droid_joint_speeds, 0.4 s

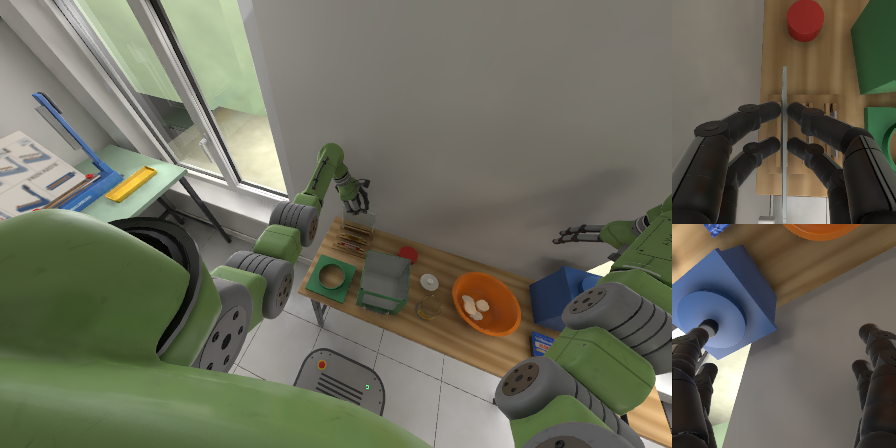R joints 30 40 46 21 142 115 50, 634 -513 313, 18 -10 -98, 47 89 0, 126, tips 18 -74 147, 18 74 147, -18 74 147, -18 -74 147. L joints 7 36 27 26 66 -111 29, 657 145 176, 3 -50 -87, -100 -1 -3, 4, tips 18 9 147, 18 -11 147, -18 -11 147, -18 10 147. Torso joints 830. Base. Head 22 55. Camera 103 26 866, 53 22 -82, 38 -93 0

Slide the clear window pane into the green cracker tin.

[0.00, 0.00, 0.00, 0.00, 0.00, 0.00, 0.00, 0.00, 0.000, 0.000, 0.000, 0.000, 0.000, 0.000, 0.000, 0.000, 0.000, 0.000, 0.000, 0.000, 0.00, -0.01, 0.03, 0.00, 0.01, -0.03, 0.02, 1.00, 0.000, -0.012, -0.005, 0.000, 0.018, -0.009, 0.000, 0.020, -0.009, 0.000, -0.020, -0.009, 0.000, 0.000, 0.000, 0.000, 0.00, 0.00]
